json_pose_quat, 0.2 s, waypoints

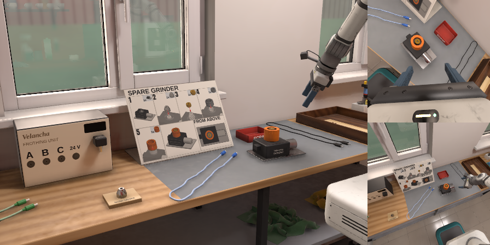R 569 -135 231, 45 14 -88, 71 -66 26, 83. Base. Camera -434 893 525, 86 -44 -27, -46 -89 -2
{"arm": {"position": [0.569, -0.135, 0.231], "rotation": [0.032, 0.878, 0.411, 0.243], "gripper": 0.083}, "base": [0.000, 0.000, 0.000]}

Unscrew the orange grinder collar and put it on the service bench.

{"arm": {"position": [0.593, -0.103, 0.209], "rotation": [0.018, 0.871, 0.462, 0.165]}}
